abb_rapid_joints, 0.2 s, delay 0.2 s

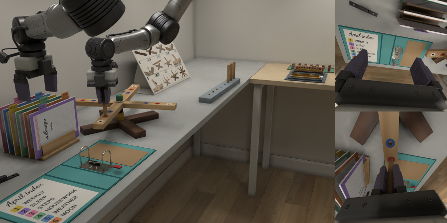R joints 29 -12 -81 72 27 -89 148, 292 193 151, 0 0 -100, -93 -37 0, 13. L joints -12 61 -11 112 54 -81 25, 331 448 239, 0 0 -100, 0 -100 0, 94. Torso joints 753. Base. Camera -456 1215 518, 42 -85 -32, -90 -44 -2
T_ROB_R: MoveAbsJ [29.1,-12.3,-81.2,71.7,27.1,-88.6,147.7], vmax, fine, tool0;
T_ROB_R: g_MoveTo 13.1;
T_ROB_L: MoveAbsJ [-12.0,61.4,-11.2,112.3,54.3,-80.5,25.2], vmax, fine, tool0;
T_ROB_L: g_MoveTo 94.0;
Set_torso [752.7];
Set_base [0.0,0.0,0.0];

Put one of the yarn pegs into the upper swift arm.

T_ROB_R: MoveAbsJ [29.3,-12.4,-82.1,70.2,27.6,-87.0,147.8], vmax, fine, tool0;
T_ROB_R: g_MoveTo 0.0;
T_ROB_L: MoveAbsJ [-12.1,61.4,-11.1,112.4,54.4,-80.6,25.2], vmax, fine, tool0;
Set_base [0.0,-0.1,0.0];
